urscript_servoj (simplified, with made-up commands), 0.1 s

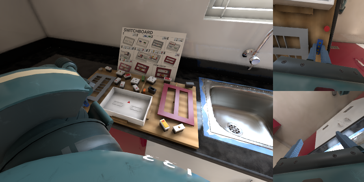R joints 116 2 85 76 65 100 99, 390 -546 301, 0 0 -100, 0 100 0, 110. L joints 100 136 -107 127 -102 86 -78, 138 518 35, 0 0 -100, -94 -33 0, 15. Torso joints 386. Base. Head 47 43. Camera 85 61 468, 49 54 -69, 74 -68 0
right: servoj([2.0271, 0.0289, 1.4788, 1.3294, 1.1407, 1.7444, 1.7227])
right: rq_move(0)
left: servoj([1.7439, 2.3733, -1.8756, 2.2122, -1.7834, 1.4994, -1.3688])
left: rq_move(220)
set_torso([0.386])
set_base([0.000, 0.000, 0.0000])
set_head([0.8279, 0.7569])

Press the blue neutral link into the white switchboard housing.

left: servoj([1.7413, 2.3713, -1.8646, 2.2165, -1.7764, 1.5065, -1.3645])
left: rq_move(239)
set_head([0.8252, 0.7563])
